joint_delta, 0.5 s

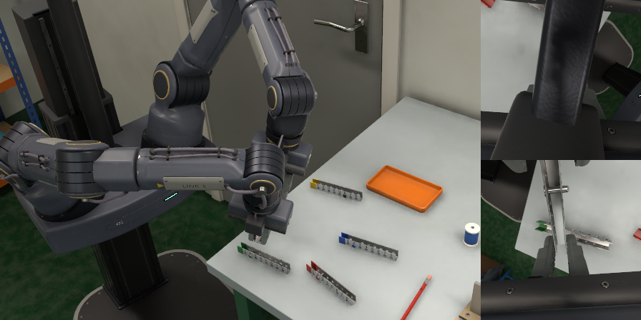R joints -14 73 45 46 -44 97 -76, 515 87 72, -30 5 -95, 79 58 -22, 14. L joints 4 30 15 89 -15 71 -36, 472 161 116, -13 -19 -97, -78 -58 22, 36. Torso joints 477. Camera 1279 -368 945, -69 40 -61, 57 81 -12

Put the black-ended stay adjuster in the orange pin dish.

R500500500500500500500486 L500502500499500500499467
